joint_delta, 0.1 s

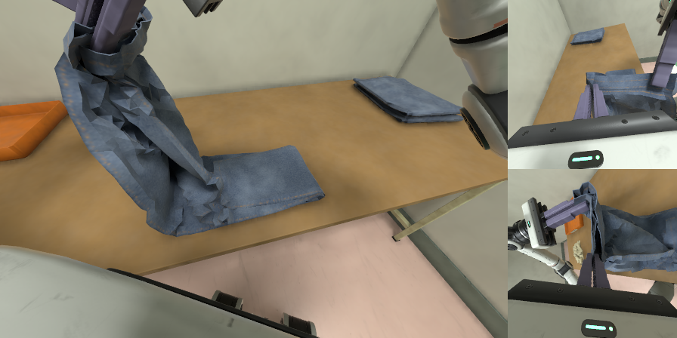R joints 102 -7 -51 83 97 -76 92, 324 249 1142, -6 79 -62, 5 -61 -79, 5. L joints 122 83 -76 98 126 -83 -26, 439 328 1141, 54 -62 -57, -79 -60 -10, 7. Torso joints 216. Base. Head 15 48. Camera 146 21 1184, 65 17 -74, 26 -97 0

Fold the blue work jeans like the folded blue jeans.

R497484482505487521515495 L491535498504511498467499 B500500500 E499500
